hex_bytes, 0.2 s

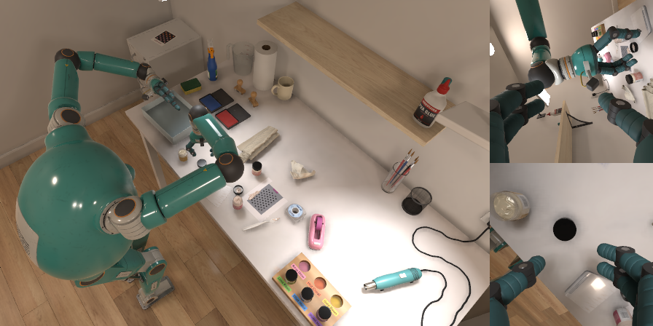R -146 1199 872, 0 100 -1, 99 0 16, 57, tips 0 -38 145, 12 36 146, -12 36 147. L -265 1048 1013, 63 0 -78, 26 94 21, 59, tips 0 39 145, 12 -38 147, -12 -38 146. Base. Camera 1305, 2 82 57, 100 -3 0

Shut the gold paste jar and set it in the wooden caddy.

8008008008008008008A48008008008008008008008008008008008008008008008658008008008008008008008008007D189E7FF
